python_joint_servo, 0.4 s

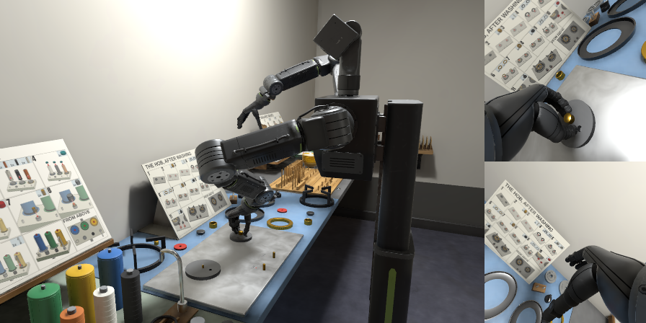R joints -9 131 9 121 96 -39 49, 479 -305 368, 0 0 -100, 100 0 0, 81, tips 13 -10 103, 18 89 104, 3 89 105, -11 90 102, -24 88 86. L joints 76 27 -124 120 16 -66 102, 390 29 36, 0 0 -100, -94 35 0, 22, tips 12 -22 104, 20 -56 105, 6 -56 105, -8 -34 56, -18 -32 50. Torso joints 779. Base. Camera -53 1158 555, 35 -91 -21, -93 -36 0
right.servo_j([-0.153, 2.285, 0.153, 2.114, 1.676, -0.686, 0.851])
right.gripper.move(0.081)
right.move_thumb(0.013, -0.010, 0.103)
right.move_index(0.018, 0.089, 0.104)
right.move_middle(0.003, 0.089, 0.105)
right.move_ring(-0.011, 0.090, 0.102)
right.move_little(-0.024, 0.088, 0.086)
left.servo_j([1.330, 0.471, -2.157, 2.092, 0.271, -1.152, 1.780])
left.gripper.move(0.022)
left.move_thumb(0.012, -0.022, 0.104)
left.move_index(0.020, -0.056, 0.105)
left.move_middle(0.006, -0.056, 0.105)
left.move_ring(-0.008, -0.034, 0.056)
left.move_little(-0.018, -0.032, 0.050)
torso.move(0.779)
base.move(0.000, 0.000, 0.000)

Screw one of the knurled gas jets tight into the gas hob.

left.servo_j([1.324, 0.464, -2.152, 2.091, 0.266, -1.175, 1.790])
left.gripper.move(0.011)
left.move_thumb(0.012, -0.027, 0.104)
left.move_index(0.020, -0.050, 0.105)
left.move_middle(0.006, -0.051, 0.105)
left.move_ring(-0.008, -0.033, 0.055)
left.move_little(-0.017, -0.032, 0.050)
